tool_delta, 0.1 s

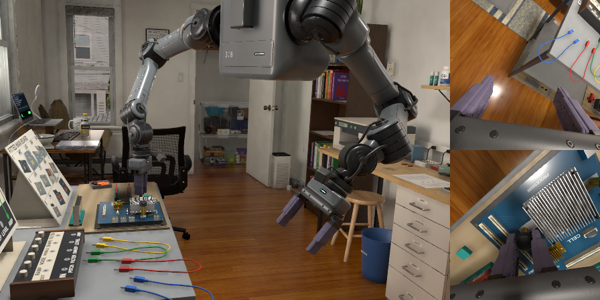R -290 432 1470, 0 100 0, -23 0 -97, 23. L 171 346 881, -59 80 -10, -51 -28 81, 94. Camera 517, 1 18 98, 100 -3 0

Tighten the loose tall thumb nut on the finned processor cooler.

R501500500500500500510 L500500500
